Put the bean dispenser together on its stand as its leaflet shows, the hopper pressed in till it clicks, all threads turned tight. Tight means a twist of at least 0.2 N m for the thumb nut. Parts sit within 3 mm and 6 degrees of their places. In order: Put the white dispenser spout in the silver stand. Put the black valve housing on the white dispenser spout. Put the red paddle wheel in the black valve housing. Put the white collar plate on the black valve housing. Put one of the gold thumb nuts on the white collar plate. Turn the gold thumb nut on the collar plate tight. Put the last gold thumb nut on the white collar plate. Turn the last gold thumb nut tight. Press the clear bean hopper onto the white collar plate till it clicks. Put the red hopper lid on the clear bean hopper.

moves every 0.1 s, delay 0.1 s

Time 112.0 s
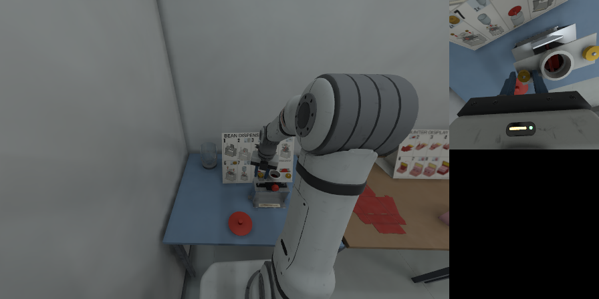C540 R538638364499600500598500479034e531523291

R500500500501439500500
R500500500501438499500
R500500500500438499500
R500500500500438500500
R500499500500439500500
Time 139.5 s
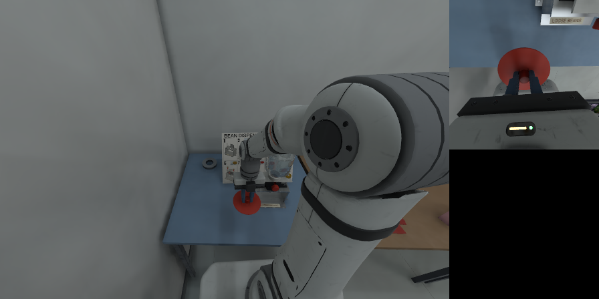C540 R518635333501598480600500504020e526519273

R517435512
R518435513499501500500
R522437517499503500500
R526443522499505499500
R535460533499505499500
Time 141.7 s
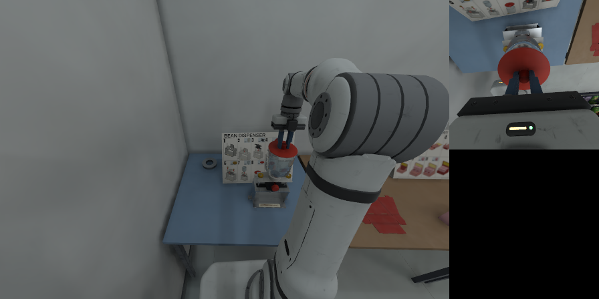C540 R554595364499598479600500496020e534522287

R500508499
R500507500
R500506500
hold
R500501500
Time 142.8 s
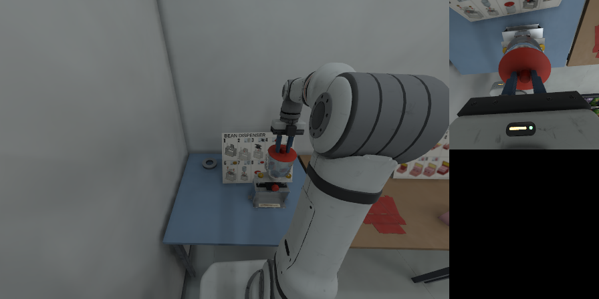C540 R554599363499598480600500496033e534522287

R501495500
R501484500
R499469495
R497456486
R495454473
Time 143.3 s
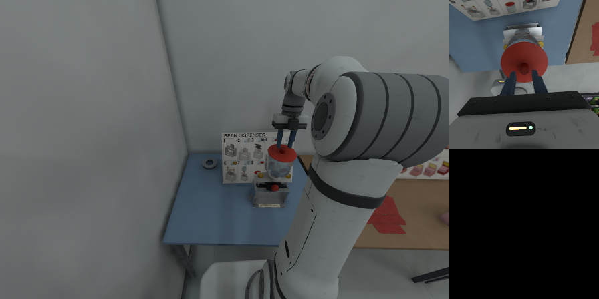C540 R554591362499598480600500495033e533521285

R493462460
R492473458500500500500
R493482467
R496491481
R499497493
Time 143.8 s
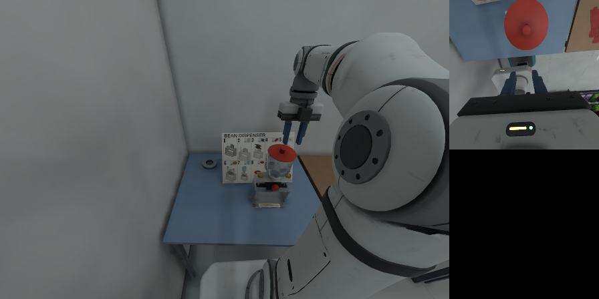C540 R550575345499598481600500495033e529519267

R500499499
hold
R500500500
hold
hold
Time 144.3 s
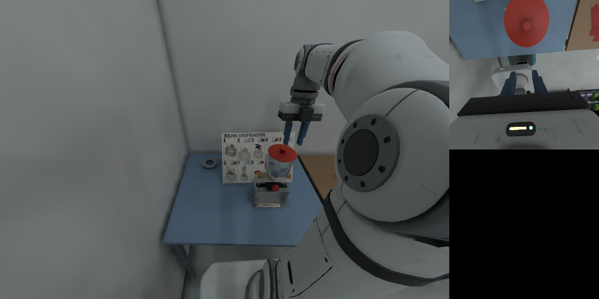C540 R550575344499598480600500495033e529518265

hold
hold
hold
hold
hold
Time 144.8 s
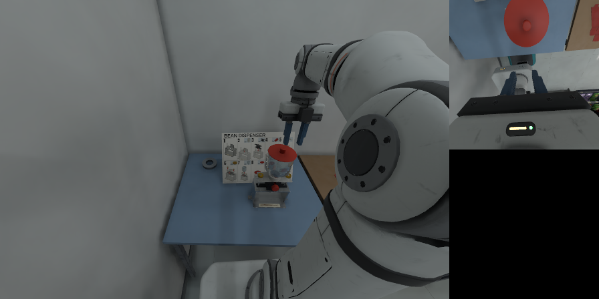C540 R550575344499598480600500495033e529518265

done
